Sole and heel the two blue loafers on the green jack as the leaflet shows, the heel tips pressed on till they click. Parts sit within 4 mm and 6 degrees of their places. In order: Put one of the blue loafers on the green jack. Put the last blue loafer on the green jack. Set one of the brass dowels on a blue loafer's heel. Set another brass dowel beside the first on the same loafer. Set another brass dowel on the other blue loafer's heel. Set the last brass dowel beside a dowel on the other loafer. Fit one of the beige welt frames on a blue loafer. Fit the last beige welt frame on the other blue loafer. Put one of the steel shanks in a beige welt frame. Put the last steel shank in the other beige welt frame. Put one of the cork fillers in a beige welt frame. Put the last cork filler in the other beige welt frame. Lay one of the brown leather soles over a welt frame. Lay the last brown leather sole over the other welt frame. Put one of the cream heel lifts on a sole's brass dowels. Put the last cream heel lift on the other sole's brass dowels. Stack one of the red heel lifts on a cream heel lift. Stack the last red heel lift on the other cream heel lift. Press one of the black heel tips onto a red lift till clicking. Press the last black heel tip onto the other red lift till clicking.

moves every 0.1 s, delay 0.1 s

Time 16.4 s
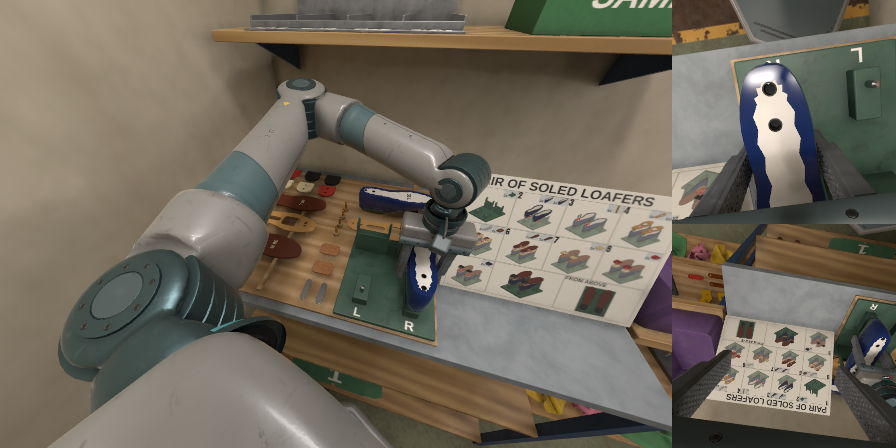C544 R603542261514584553403500526128e647522171 L548618326500600500404500527066e483539378

L499504500
L499504499
L499505499
hold
L499501500
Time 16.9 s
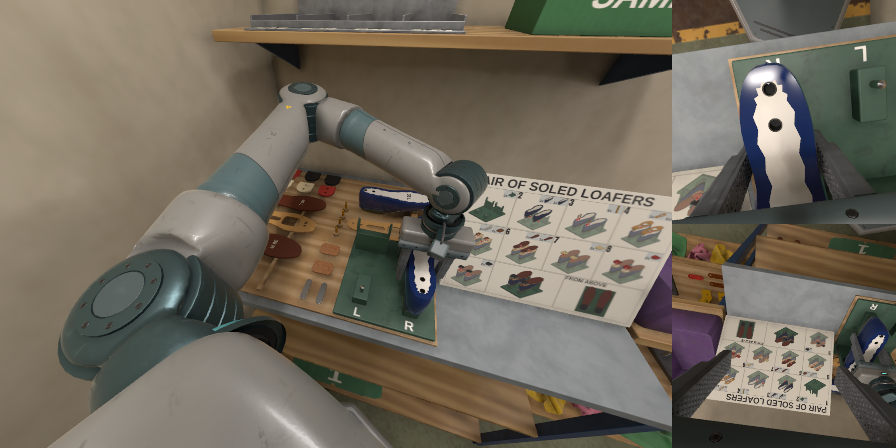C544 R603542261514584553403500526128e647522171 L549620326500600500404500527066e483541378

hold
hold
L499498500
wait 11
L499499500500500500522
hold
hold
hold
hold
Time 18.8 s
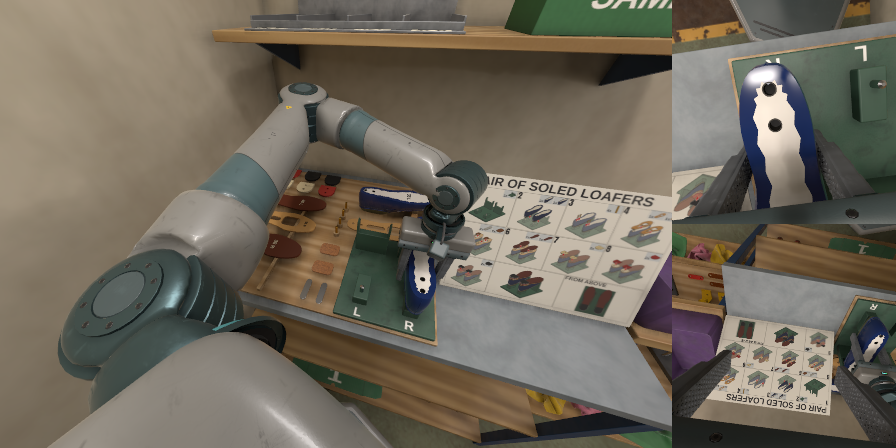C544 R603542261514584553403500526128e647522172 L549620326500600500404500527066e483541378

hold
hold
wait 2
L498490499
L498476500
L499458502500504500500
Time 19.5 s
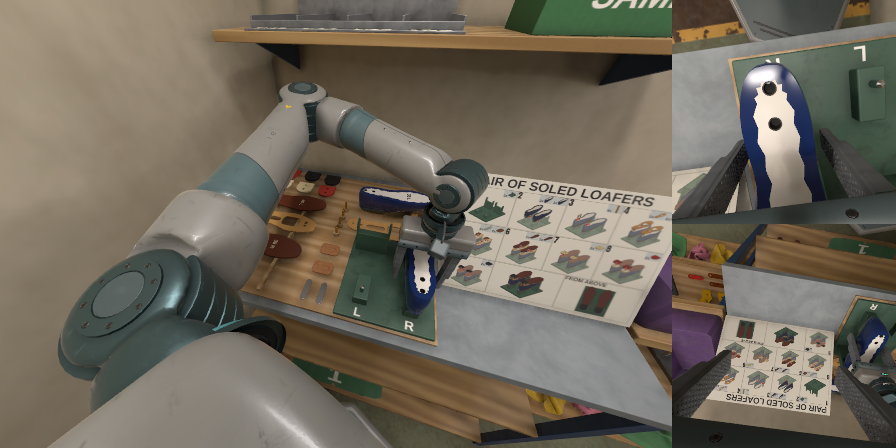C544 R603542261514584553403500526128e647522171 L548617326499600500404499527088e483539378

L499445504500509500500
L500440508500515500500
L500442513499520500504
L500453521499522500500
L500466529500522500500
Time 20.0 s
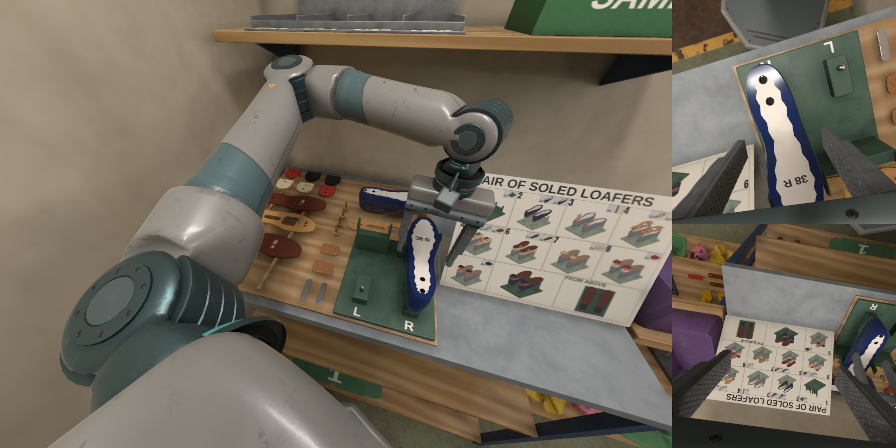C544 R603542261514584553403500526128e647522172 L549595331500600500412500547092e478529377

L499482536500522500500
L499496541500522500500e484508504
L499508543500523500500
L497514543501524500500
L496516542501524500500
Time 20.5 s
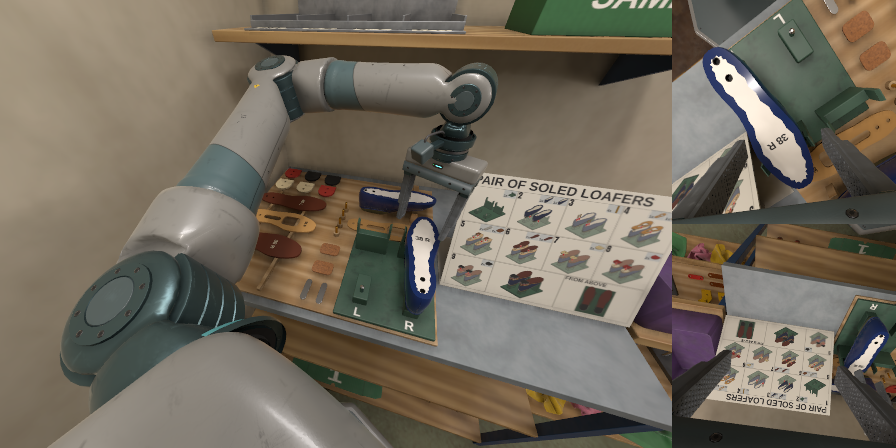C544 R603542261514584553403500526128e647522172 L549593347500600499432500573092e470532379

L495515541501524499500
L495514541501524499500
L494512542501524500500
L494509542501524500500
L494507542501524500500
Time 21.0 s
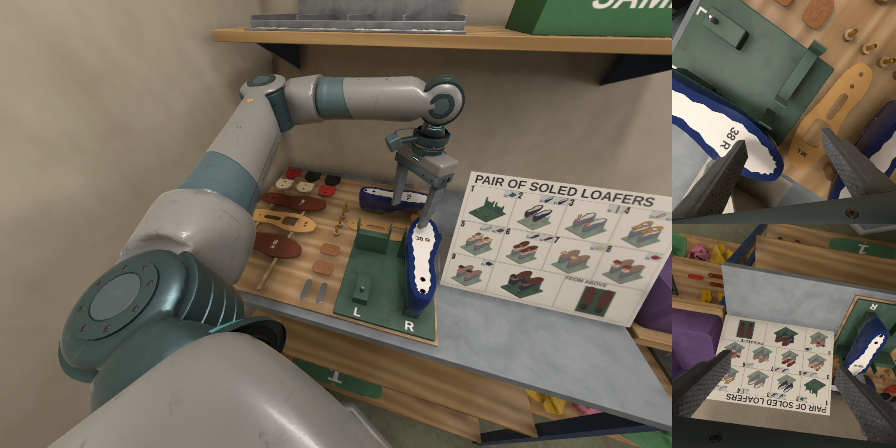C544 R603542261514584553403500526128e647522171 L547599365500600499461500592092e464539380

L493505543501523500500
L493504543501523500500e492506501
L494502544500523500500e494502500
L494502544500522500500
L495502545501522500500
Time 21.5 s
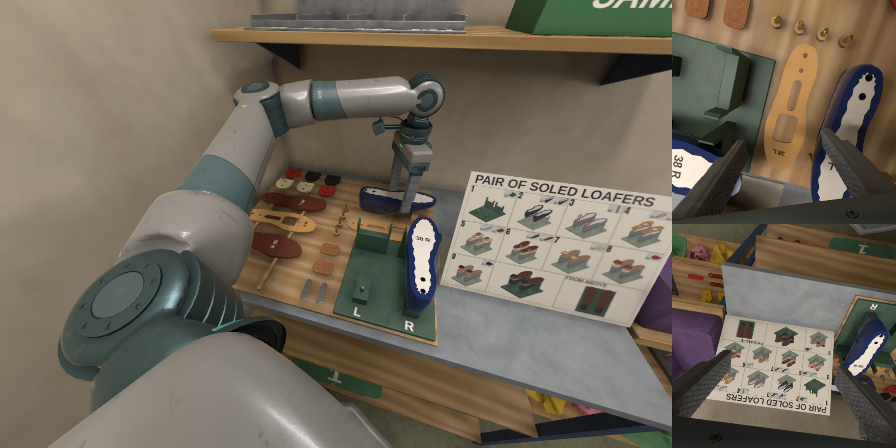C544 R603542261514584553403500526128e647521171 L545600381500600499491501600092e461541381

L494503546501522499500
L494505545501520499500
L494508543501518500500
L496512535501515500500
L498515524501511500500
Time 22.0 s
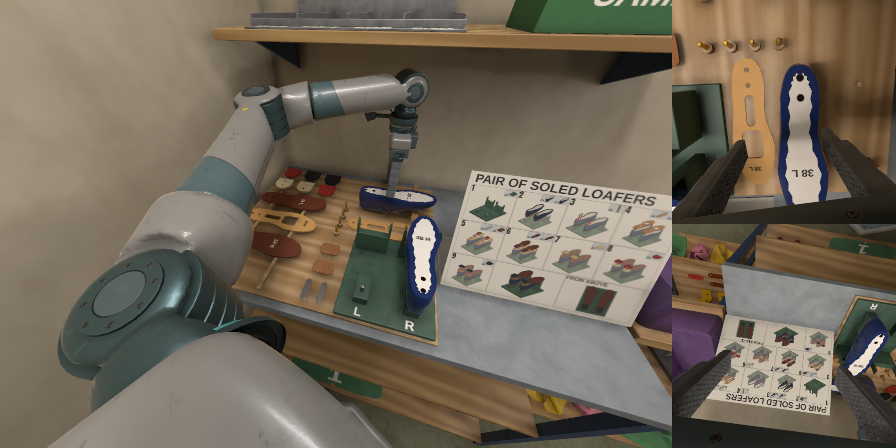C544 R603542261514584553403500526128e647521171 L543603402500600499522501598092e461543381

L499513513
hold
hold
hold
hold
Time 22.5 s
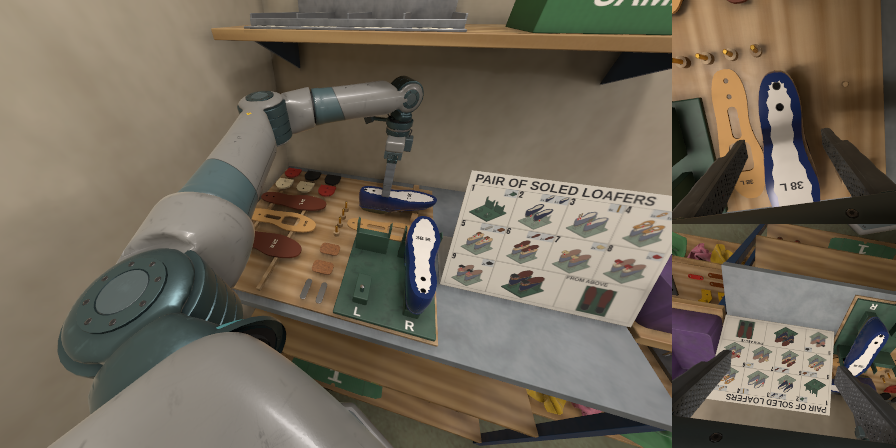C544 R603542261514584553403500526128e647521171 L543607405500600500527500596092e461545381

L499499499
hold
L499502499
L499512499
L499523499500501500500
L500530499e503512501
L500533499
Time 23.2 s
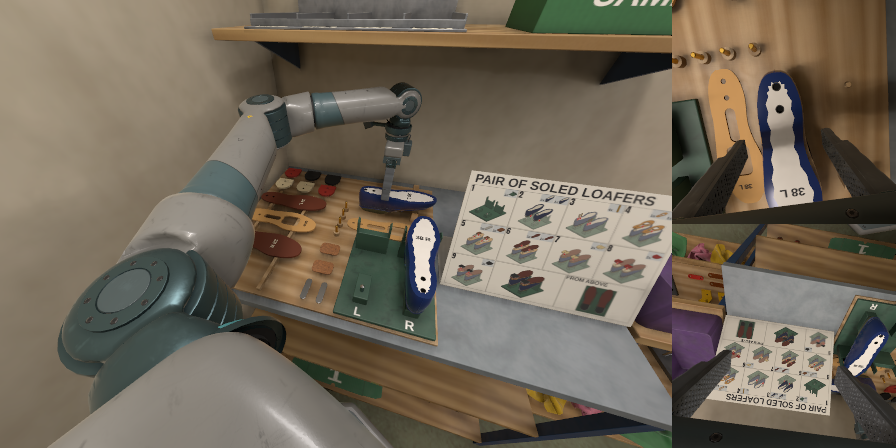C544 R603542261514584553403500526128e647521171 L543613405500600500528500596092e461548382

L500532499
L499531499
L499528499
L499524499
L500519499
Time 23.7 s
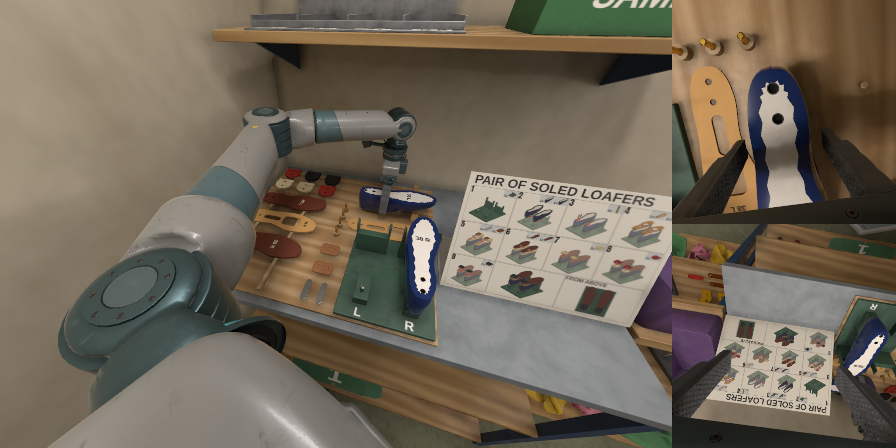C544 R603542261514584553403500526128e647522171 L543625405500600500528500596092e461553382

L500514499
hold
hold
hold
L499499499500500500460
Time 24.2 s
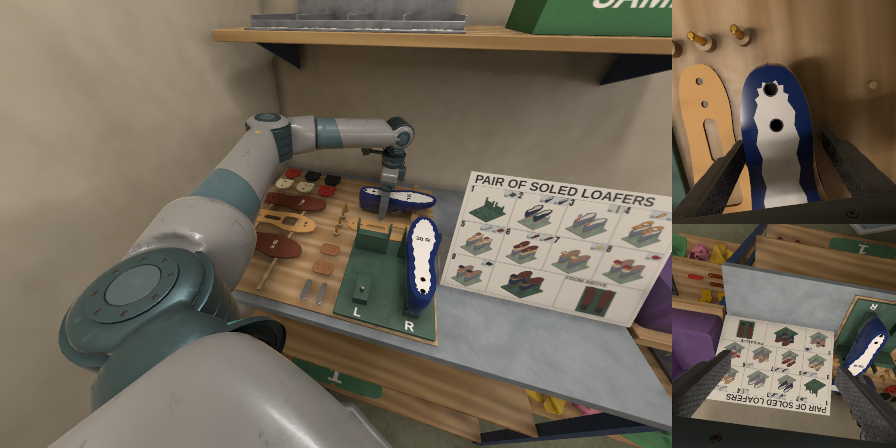C544 R603542261514584553403500526128e647522171 L543630405500600500528500596092e461556382

L499499499500500500460
L499499499500500500460
L499499499500500500490
L499495499500500500490
L499481499500499500490
L498464498500496499500e499483500
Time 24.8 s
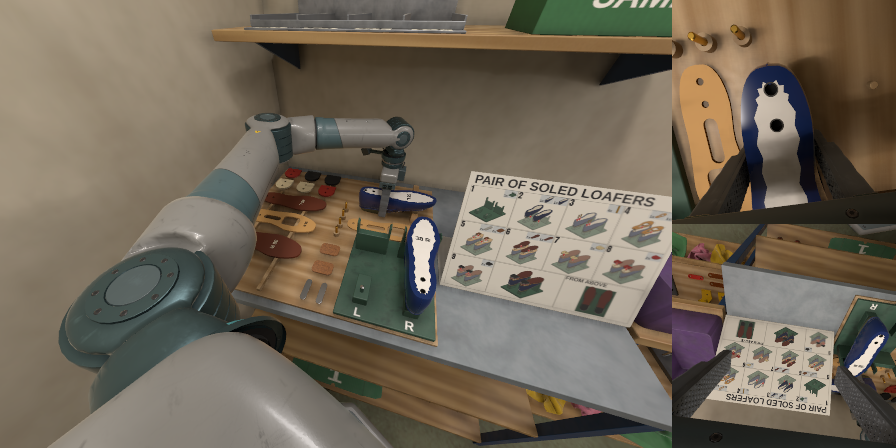C544 R603542261514584552403500526128e647522171 L543629405499600500528500596066e461556381

L494447493500489499500e494476500
L488440485500482499500e486474499
L481444476500478500500e479476498
L477454469500476500500e477481498
L475463464500476500500e474484497
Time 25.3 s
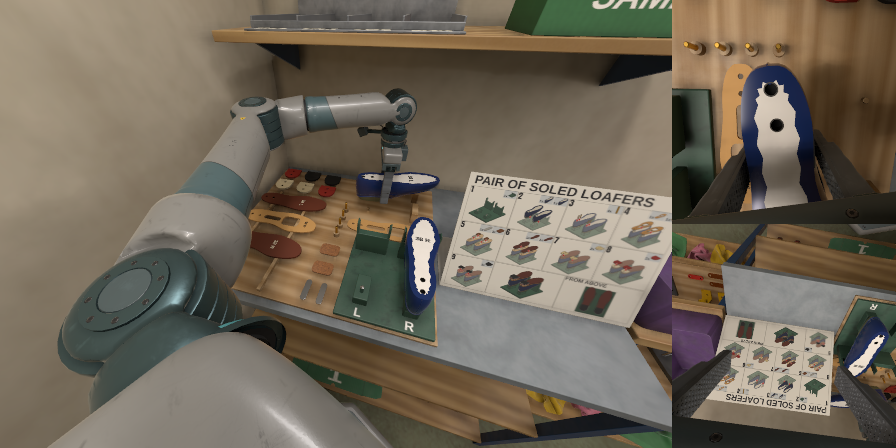C544 R603542260514584553403500526128e647522171 L539610400500600500508500600066e456548381

L476470461500476500500e476488497
L477474458499476500500e476488496
L479477457499476500500
L481480456499476500500
L483481456499476500500
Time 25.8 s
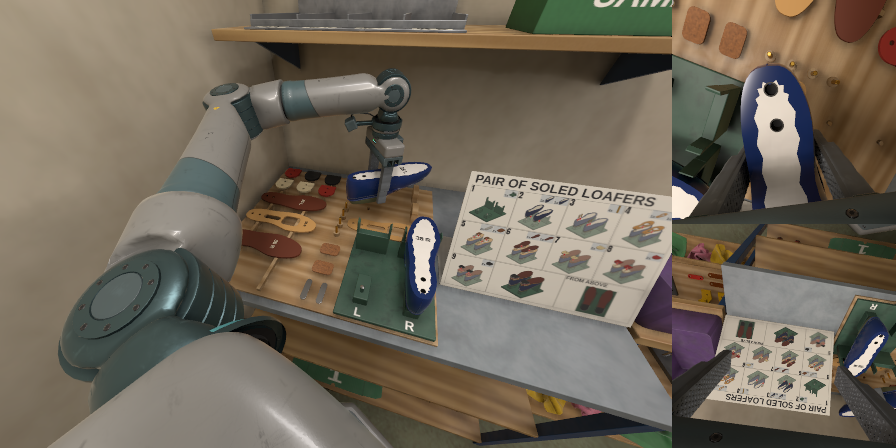C544 R603542261514584552403500526128e647521171 L529599384500600501472499596066e445542380

L484483456500475500500
L485484456500476500500
L486485455500476500500
L487486455499476499500
L488488455499477499500
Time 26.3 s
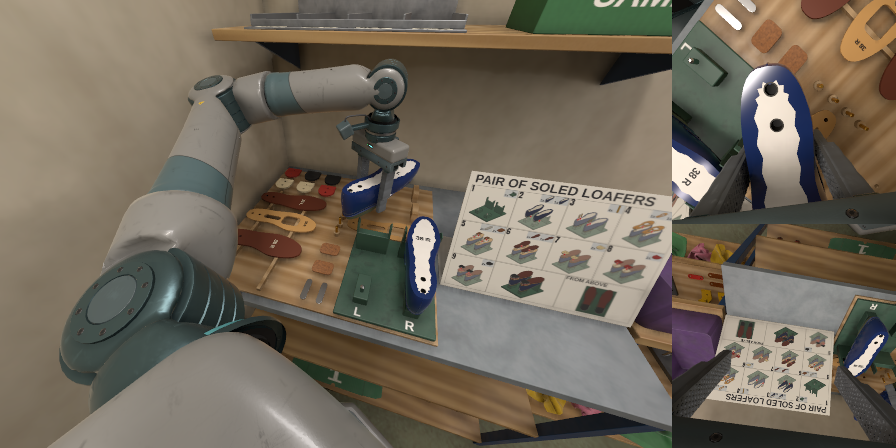C544 R603542261514584552403500526128e647522171 L523592364500600501438499578066e440537378

L488490454499477500500e499487498
L490493453499478500500
L492497453500478500500
L494504453500479500500
L497513456500479500500
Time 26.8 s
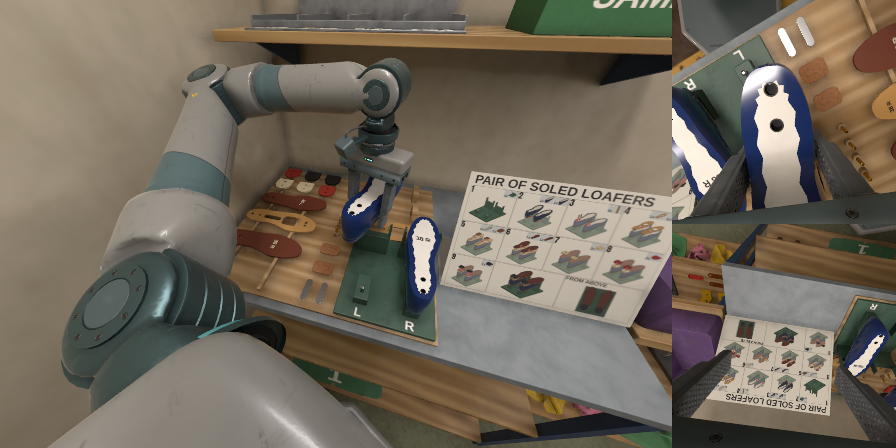C544 R603542261514584552403500526128e647522171 L519591345500600501416499554066e441533378

L501527463499479500500
L504538472499480500500
L504543482499484500500
L504541490500489499500
L502534495500494499500
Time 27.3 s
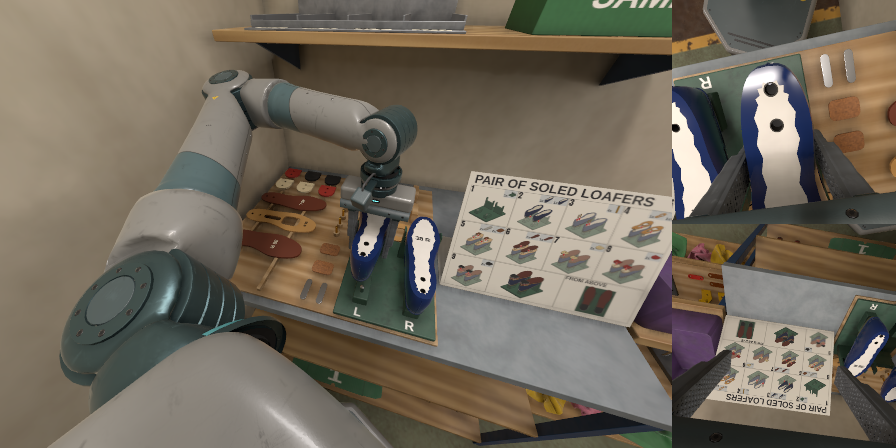C544 R603542261514584552403500526128e647522172 L520605335499600500405499531066e448536379

L500525497e504513502
L499513498e501505501
L499504499
hold
hold
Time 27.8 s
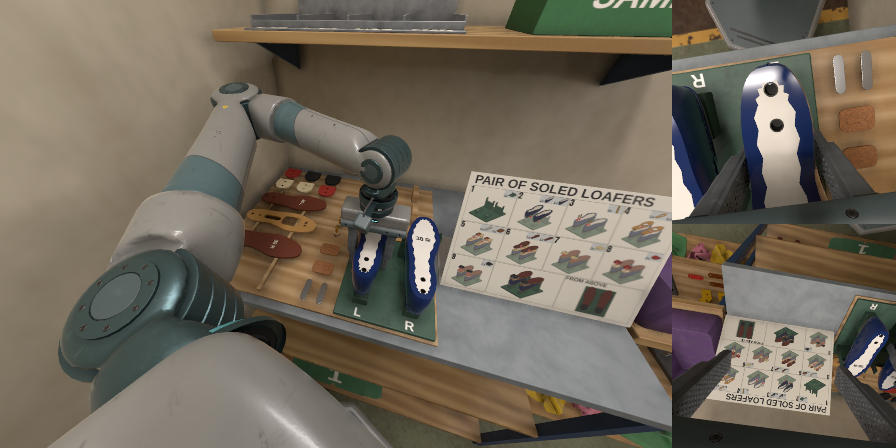C544 R603542261514584553403500526128e647522171 L520614334500600500404500528066e449541380

hold
L500499499
L500502499
L500504499
L500505499
L499505499
L499505499
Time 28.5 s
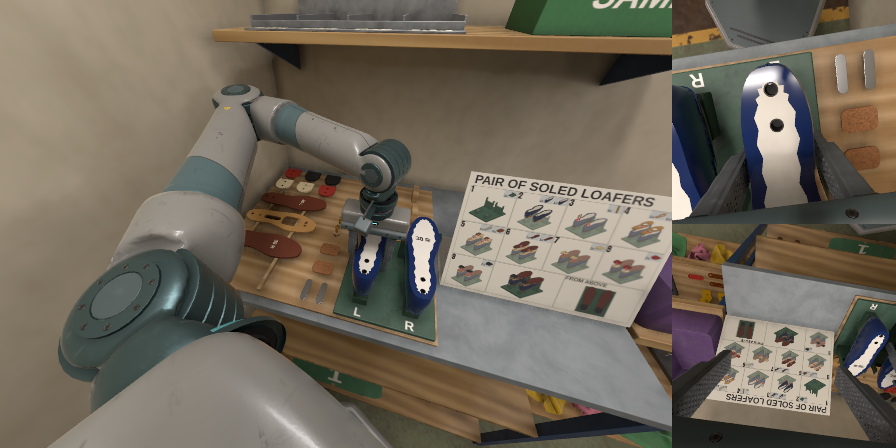C544 R603542261514584552403500526128e647522171 L520616334500600500404500528066e450543381

L499504500
L499504500
L499505500
L499505499
L499505499
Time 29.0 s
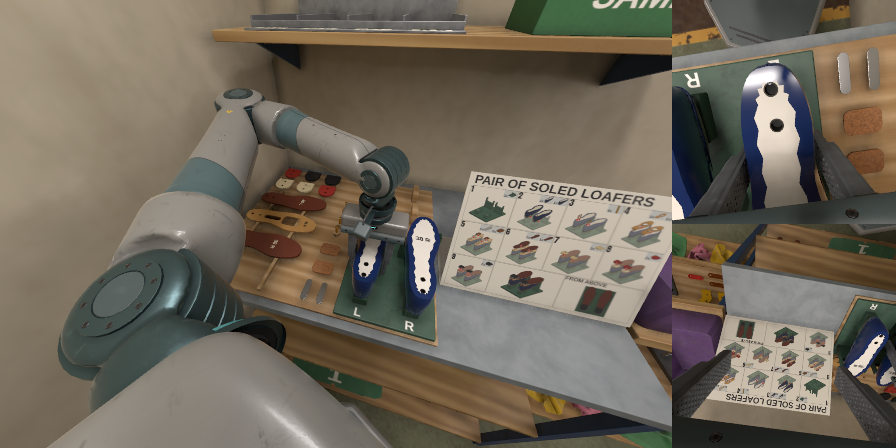C544 R603542261514584553403500526128e647522171 L520619334500600500404500528066e450545381

L500504499
hold
hold
hold
L499498500
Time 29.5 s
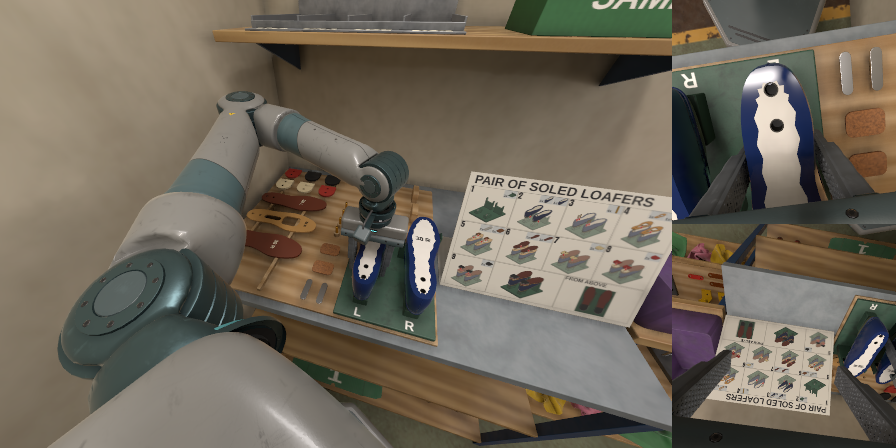C544 R603542261514584553403500526128e648522172 L520620334500600500404500528066e450545381

hold
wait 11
L499499499500500500522
hold
hold
hold
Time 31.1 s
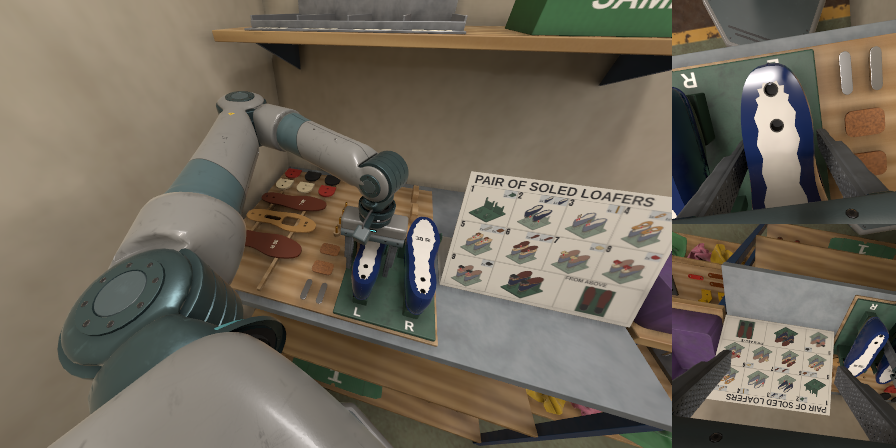C544 R603542261514584553403500526128e647522172 L520620334500600500404500528088e450545381

L499493499
L500480500
L500463500
L500448502
L499439505503499499500
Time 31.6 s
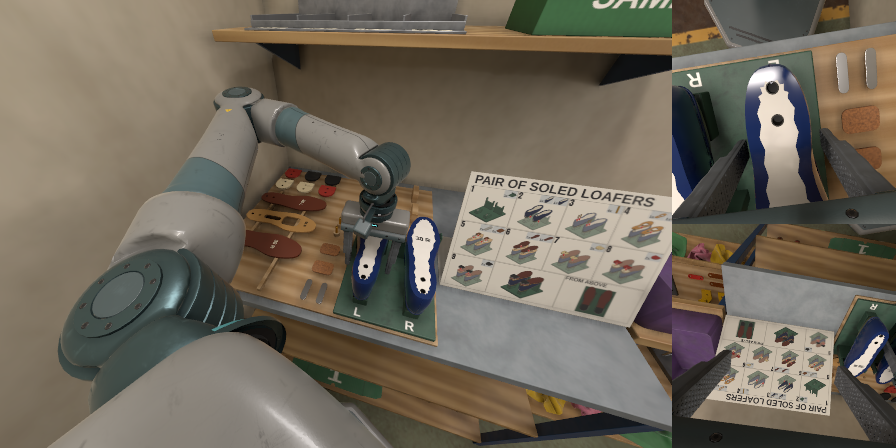C544 R603542261514584552403500526128e647522171 L520612334500600500404500528088e449540380

L499435512508498498500
L499439523514497497460e494463492
L500446537518497496460e490467491
L500455548520497495460
L500463556520497495500
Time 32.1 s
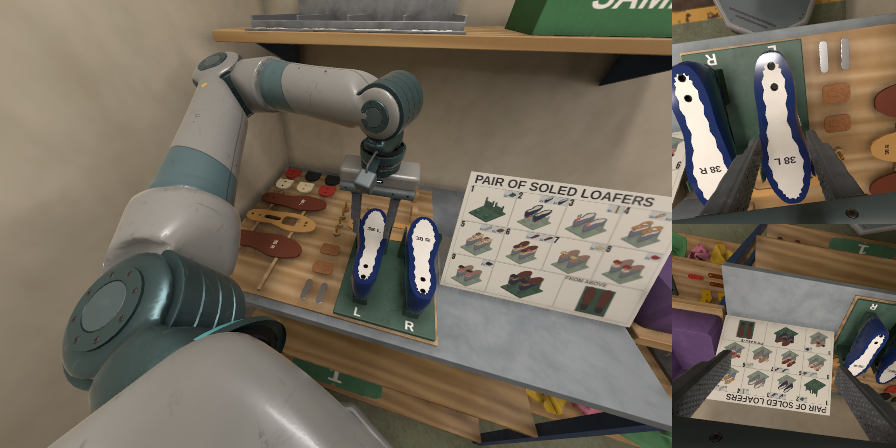C544 R603542261514584553403500526128e647522172 L521590341503599513403500525048e446528378

L499470555516497496500
L498475550511498497500
L497481540
L497485531
L497490521
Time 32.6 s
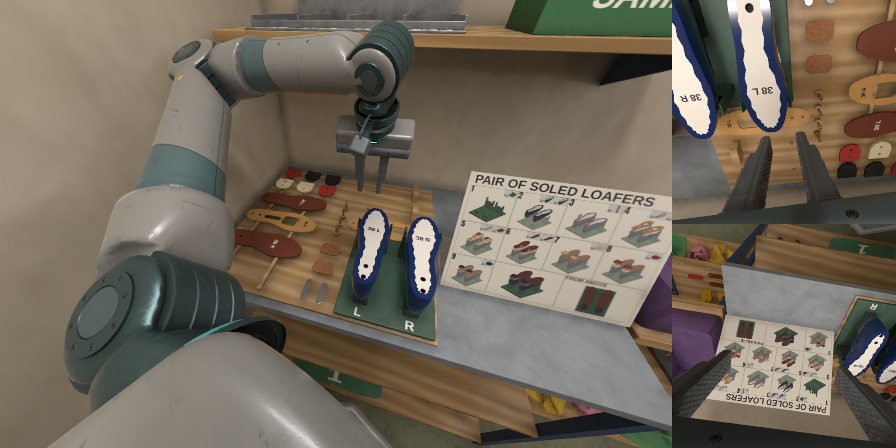C544 R603542261514584553403500526128e648522172 L520576364508594533403500522030e437525375

L498494511
hold
hold
hold
hold
hold
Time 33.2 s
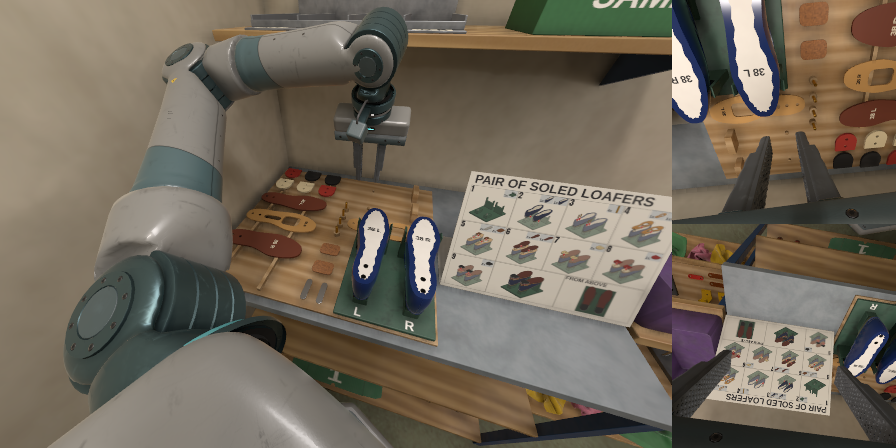C544 R603542261514584553403500526128e648522172 L520574368508594533403500522030e436526375

hold
L500499499
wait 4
B502494507
B505482519
B509469532
B512458543
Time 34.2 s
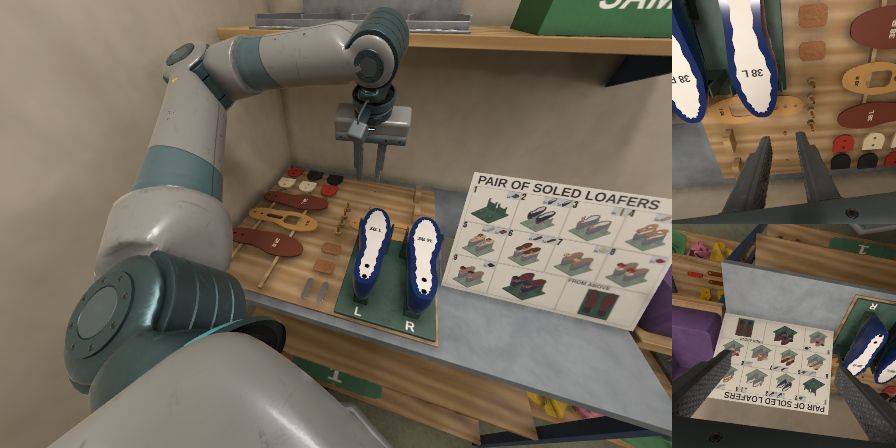C544 R603542261514584552403500526128e652522172 L521575368508594533403501522030e438526373

B515450553
L501499498 B518443561
B519440566
B520439567
B519440565
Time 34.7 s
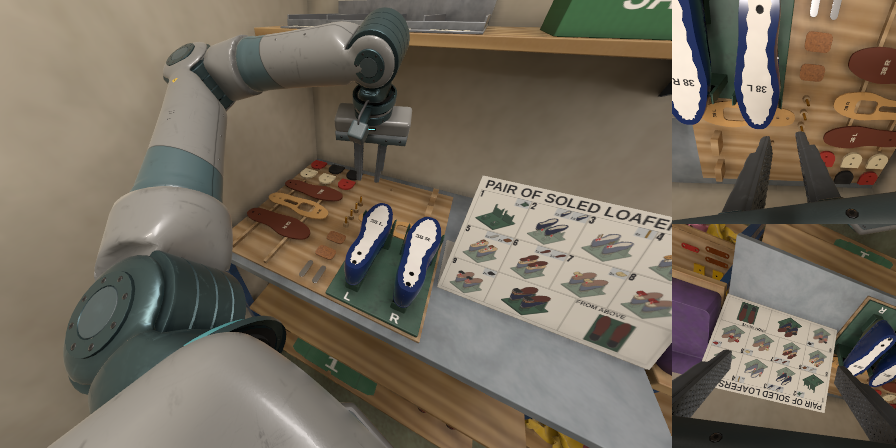C544 R603542261514584553403500526128e648522172 L520574369508594534403500522030e437526376

B518444560
B515451553
B512460543
L497500501500500500500 B508471532
B505483519
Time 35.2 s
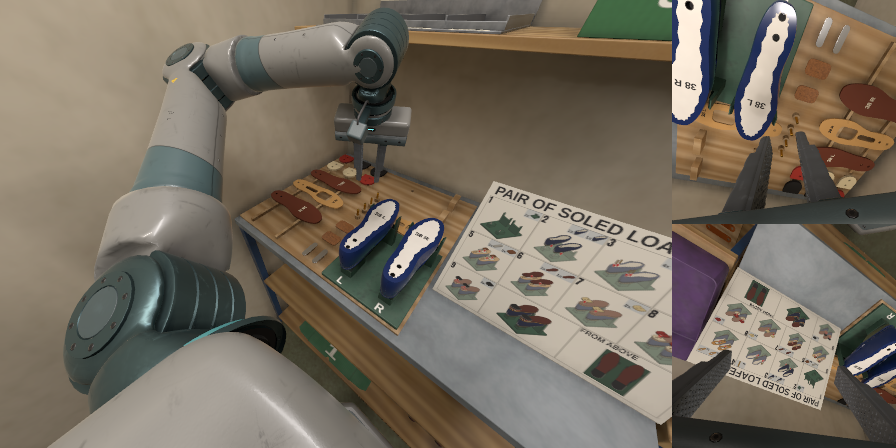C544 R603542261514584553403499526128e648522173 L520574369508594534403500522030e435526375

hold
hold
hold
hold
hold
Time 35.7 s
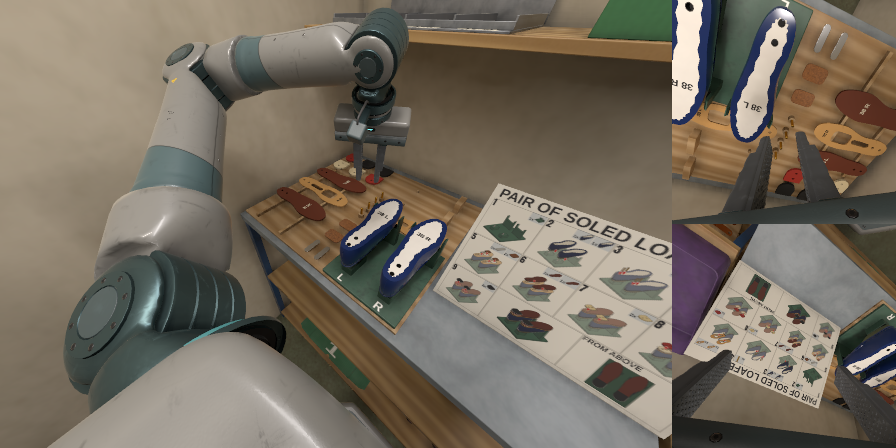C544 R603542261514584552403500526128e648522171 L520575368508594534403500522030e437526375

L499506509499503501500
L497513521497506502500
L497524532494509503500
L501531537492512504500
L508538537491515505500
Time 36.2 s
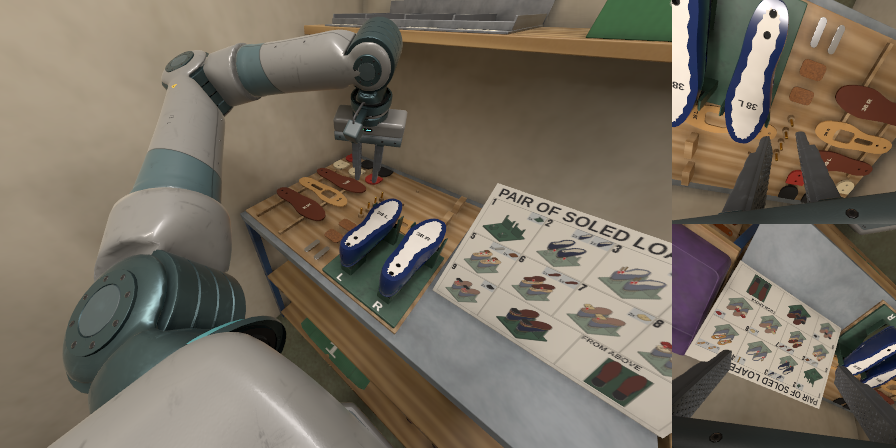C544 R603542261514584553403500526128e647522172 L520578374508595530404499528030e434529376

L514542535490517505500
L514545532490518506500
L511546531490518505500e513518506
L505546529490518505500
L499544527491516504500
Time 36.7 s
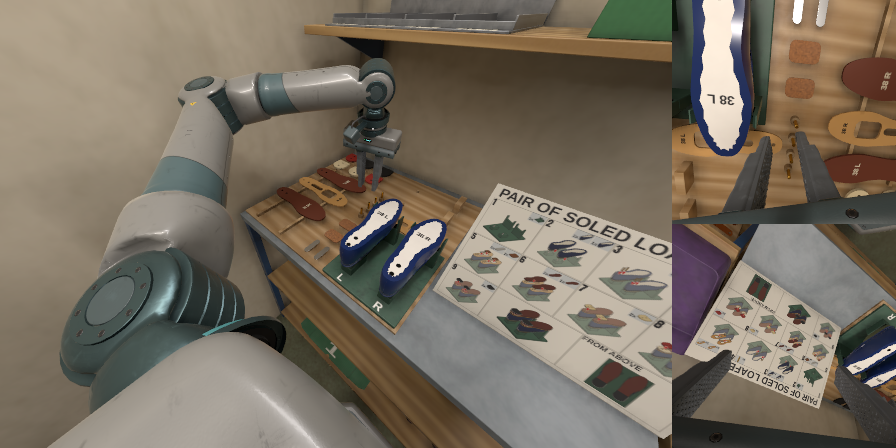C544 R603542261514584553403500526128e647522171 L524596389505599514413497550030e436539378

L496541522493514504500
L495536517494511503500
L496530511496508502500
L497523506497505502500
L498514502499503501500
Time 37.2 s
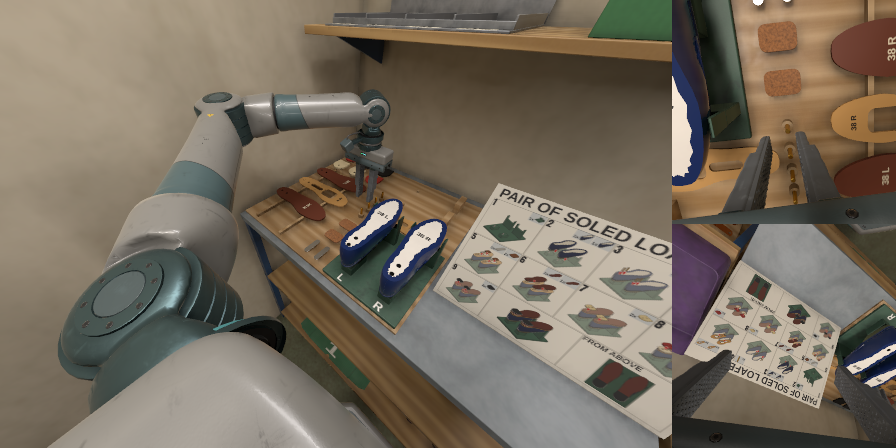C544 R603542261514584553403500526128e647522171 L523614399501600501425500566030e440547379

L499506500
hold
hold
hold
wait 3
L499498500
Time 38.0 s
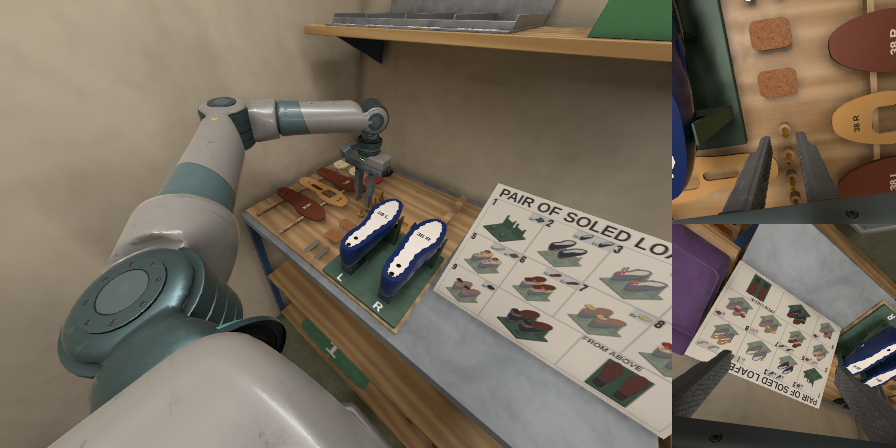C544 R603542261514584552403500526128e647522171 L523617399500600500427500568030e440548380

hold
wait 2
L499508499
L499516499
L499523499
L500523499
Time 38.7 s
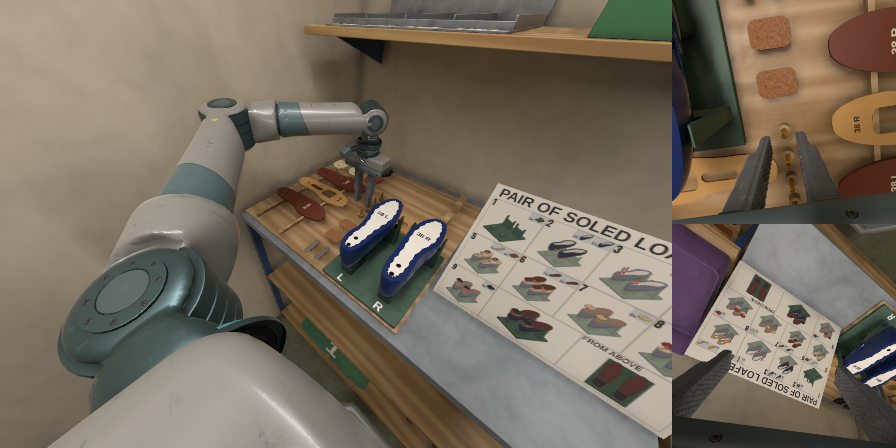C544 R603542261514584553403500526128e647522171 L523620399500600500427500568030e440550380

L499520499
L499515499
L499509499
hold
hold
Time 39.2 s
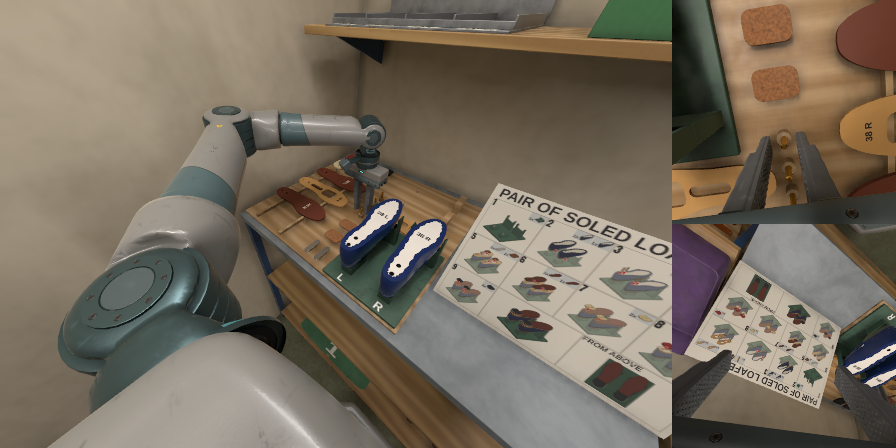C544 R603542261514584552403500526128e647522171 L523627399500600500427500568030e440552380

L500499499500500500470
hold
hold
hold
L499497499
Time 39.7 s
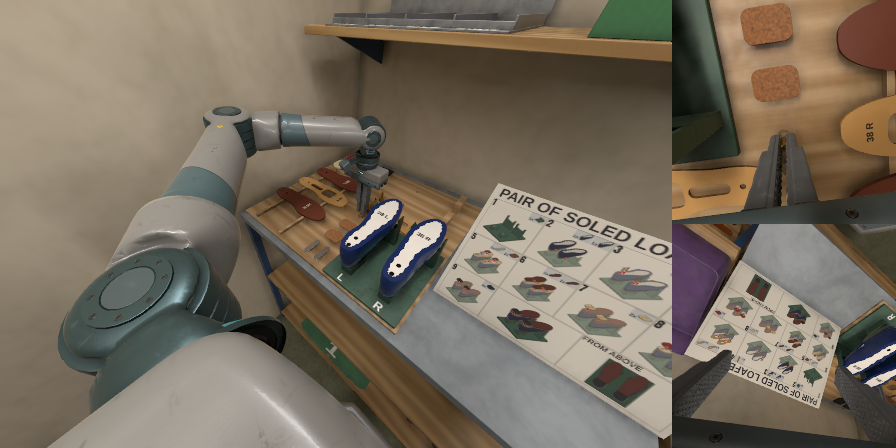C544 R603542261514584553403500526128e647522171 L523628399500600500427500568006e440553380

L499485499e502490500
L499470497
L498455489
L497447479
L495445468
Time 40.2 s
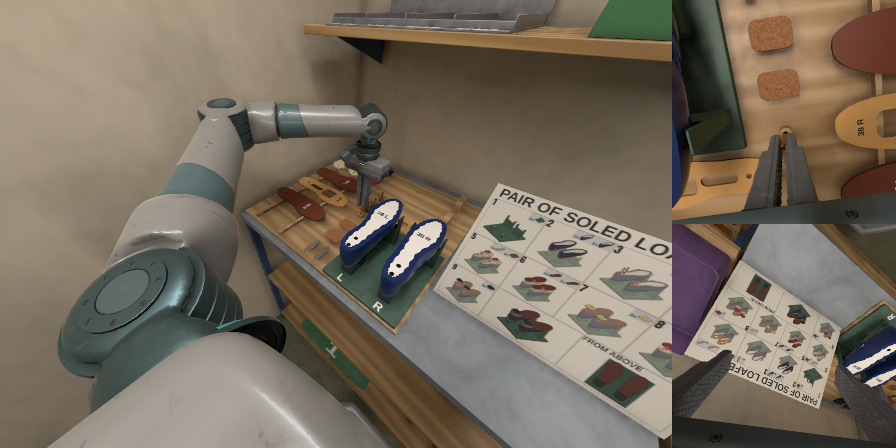C544 R603542261514584552403500526128e647522171 L523618397500600500427500568006e439548379

L495446460
L496449454
L499453449e502479498
L504461444e509479499
L510469440e517479500
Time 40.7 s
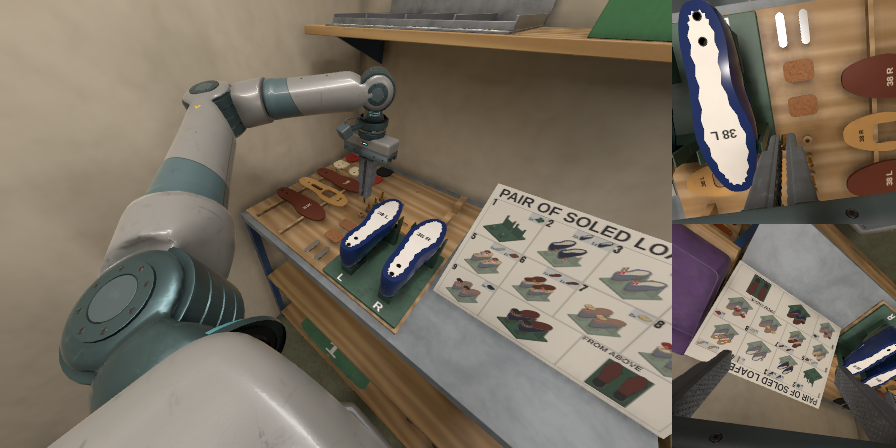C544 R603542261514584552403500526128e648522171 L522597380500600501427499568006e437540378

L515480437e525481501
L519488435
L521495433
L521499433
L521502435
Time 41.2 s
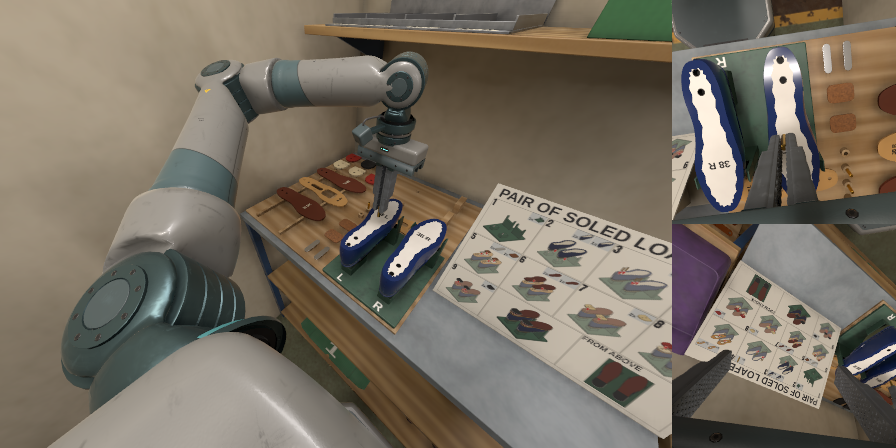C544 R603542261514584552403500526128e647522172 L529589354500600501427499568006e446532379

L519504439
L516506445e542490498
L513507453e537491497
L508508464
L504509474
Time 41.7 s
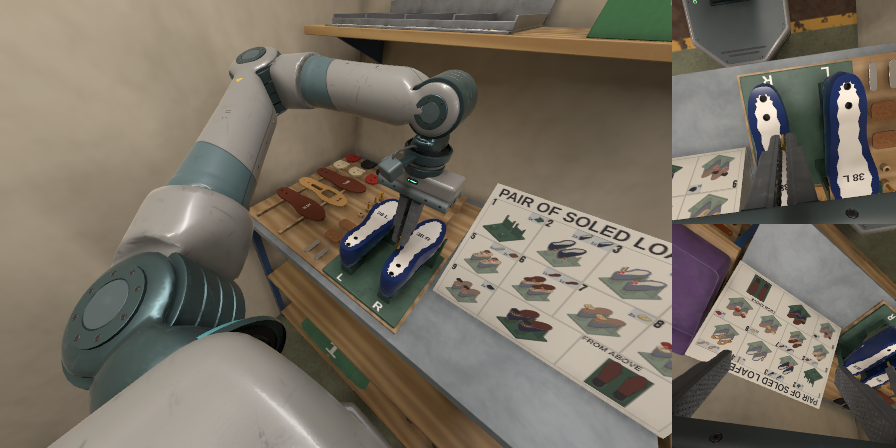C544 R603542261514584553403500526128e647522172 L536592330499600501427499568006e467526378

L501507485
hold
hold
L499500499
hold
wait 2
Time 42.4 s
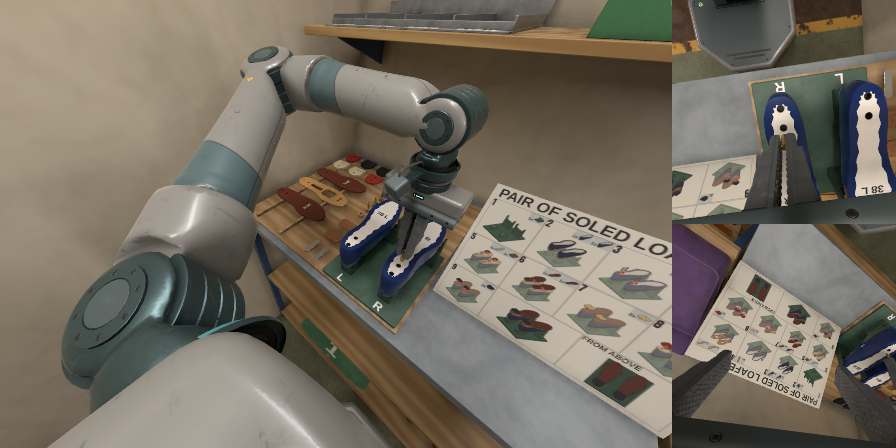C544 R603542261514584553403500526128e647522172 L537594326500600500427500568006e470527378

hold
L498500500
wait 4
L497500498
L496501496
L495502495
L495502495
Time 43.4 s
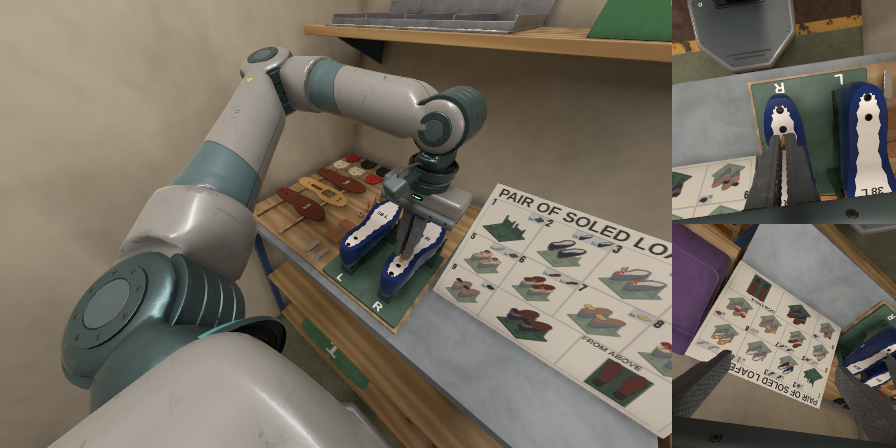C544 R603542261514584553403500526128e647522172 L536595325500600500427500568006e470527378

L496502496
L497502498
L498503499
L499505499
L499506499
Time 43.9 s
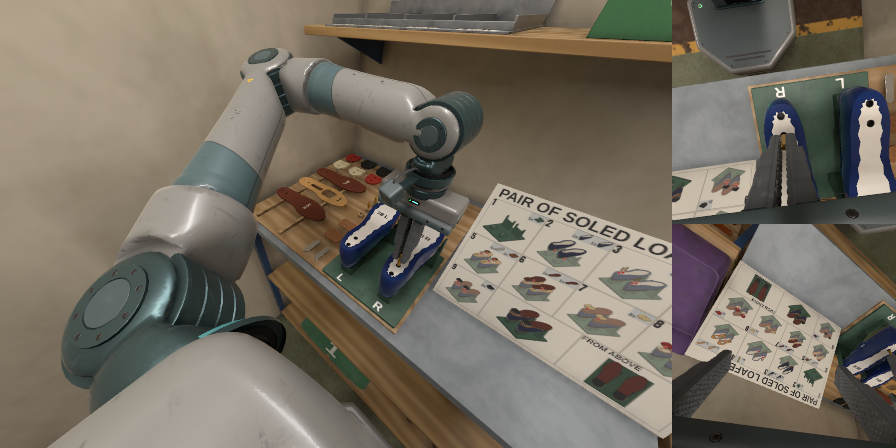C544 R603542261514584553403500526128e647522172 L535596324500600500427500568006e470528378

L499506499
L499506499
L499507500
L499506500
hold
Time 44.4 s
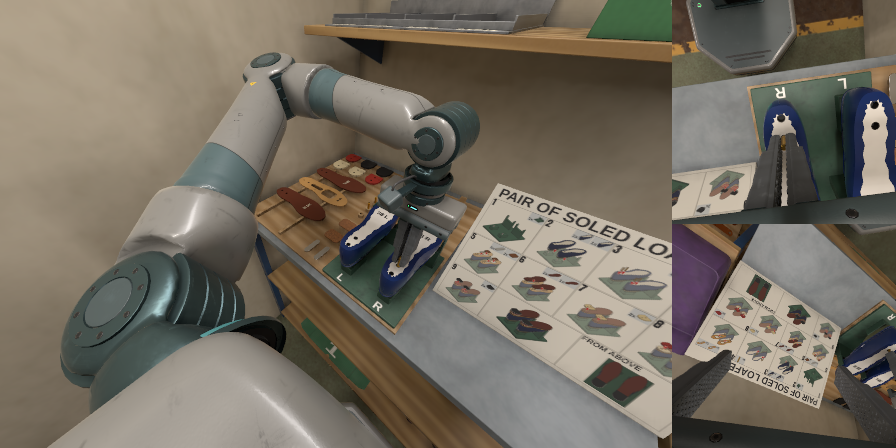C544 R603542261514584553403500526128e647522172 L535599324500600500427500568006e470530378

hold
hold
L498500500500500500518
hold
hold
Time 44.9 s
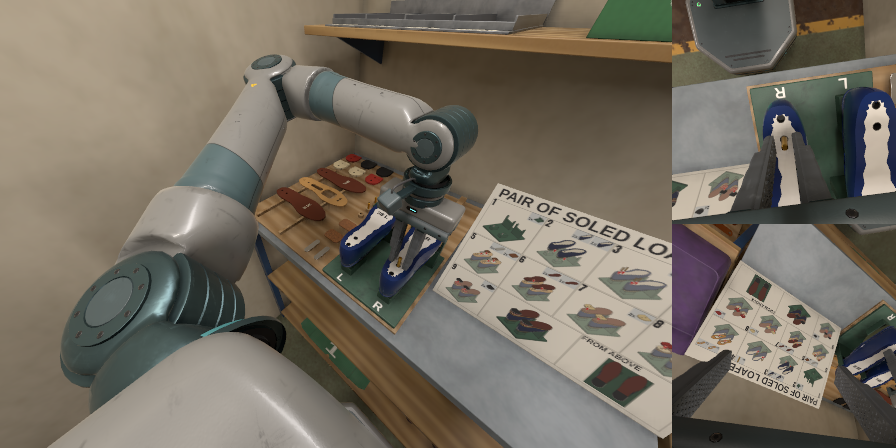C544 R603542261514584553403500526128e647522172 L535600324500600500427500568024e470530378

L499499499
L499493501
L500482504
L500473516500500500506
L500469532
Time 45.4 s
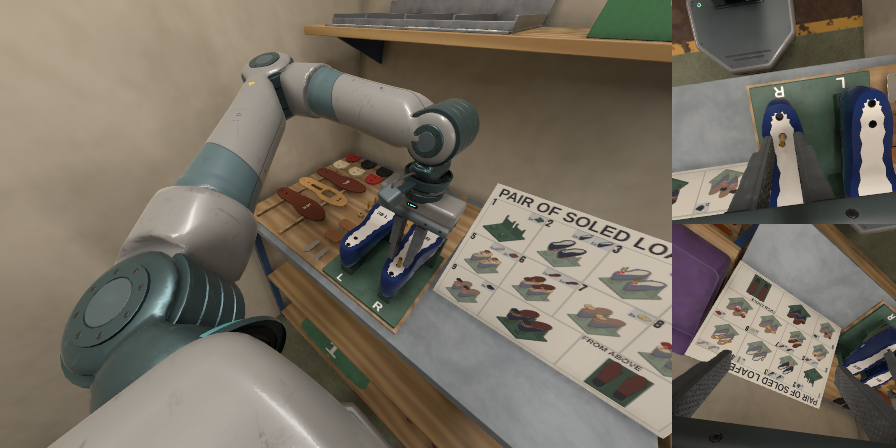C544 R603542261514584553403500526128e647522172 L535597325500600500427500568025e469529378

L499473549
L497480561
L495489567
L492496570e469512502
L491503570e472514502
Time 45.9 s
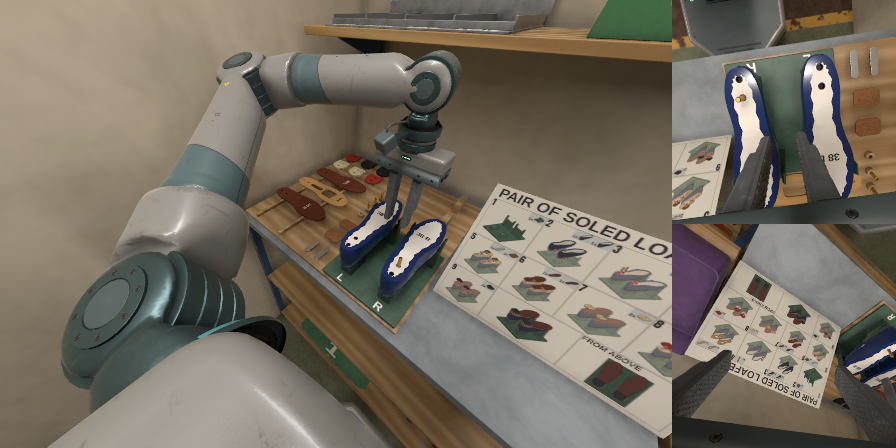C544 R603542261514584553403500526128e647522171 L535588347500600499427500568030e458529379

L489509569e475514501
L489516568e479515501
L488521566
L490526565
L492530563
